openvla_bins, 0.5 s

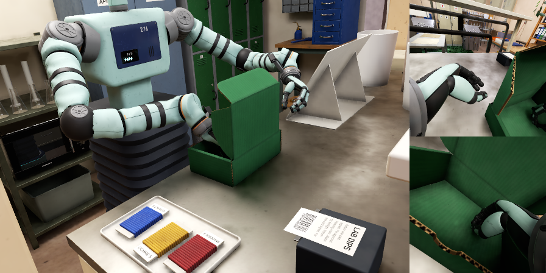R 75 73 937, 27 83 48, 73 15 -67, 0, tips 14 38 101, 18 45 103, 4 48 102. L 253 -90 955, -48 83 -27, -74 -23 64, 11, tips 12 -28 104, 18 -52 106, 3 -51 105. Base. Camera 456, -9 -91 -39

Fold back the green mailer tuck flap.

128 129 129 128 128 128 44 126 111 134 129 138 132 128 135 132 126 128 128 128 128 128 46 128 130 128 128 126 128 128 126 128 128 128 128
